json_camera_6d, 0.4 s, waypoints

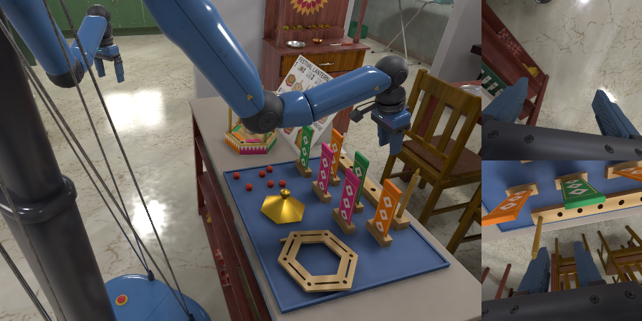R 409 -42 903, 28 73 62, -28 -56 78, 37. L -514 -334 1304, -3 82 57, -87 -30 38, 94. Base. Camera 1535, 3 -82 -57
{"right": {"position": [0.409, -0.042, 0.903], "rotation": [-0.918, 0.392, -0.054, -0.284, -0.559, 0.779], "gripper": 0.037}, "left": {"position": [-0.514, -0.334, 1.304], "rotation": [-0.485, 0.491, -0.724, -0.874, -0.299, 0.383], "gripper": 0.094}, "base": [0.000, 0.000, 0.000]}

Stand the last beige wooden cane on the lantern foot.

{"right": {"position": [0.462, 0.011, 0.877], "rotation": [-0.931, 0.365, 0.030, -0.197, -0.567, 0.800], "gripper": 0.037}, "left": {"position": [-0.515, -0.334, 1.304], "rotation": [-0.485, 0.491, -0.724, -0.874, -0.299, 0.383], "gripper": 0.094}, "base": [0.000, 0.000, 0.000]}
